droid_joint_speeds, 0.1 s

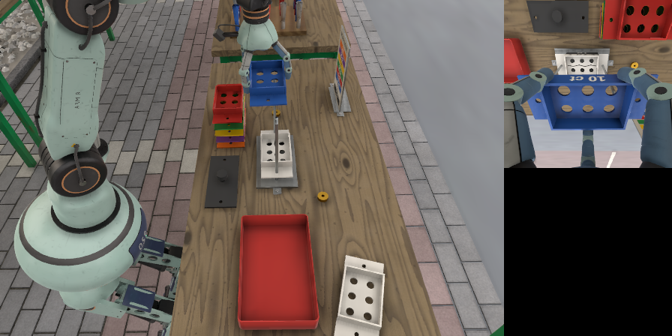R joints -34 7 87 -7 76 -25, 386 243 294, 1 0 -100, 50 87 0, 108, tips 0 -60 147, 49 24 147, -61 35 146. Torso joints 157. Base. Camera 405 -568 823, -5 68 -73, 100 1 -5

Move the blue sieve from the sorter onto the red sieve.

[-0.49, 0.01, 0.25, -0.08, -0.20, 0.53, 0.34, 0.000, 0.000, 0.000, 0.000, 0.000, 0.000, 0.000, 0.000, 0.000, 0.000, 0.000, 0.000, 0.00]
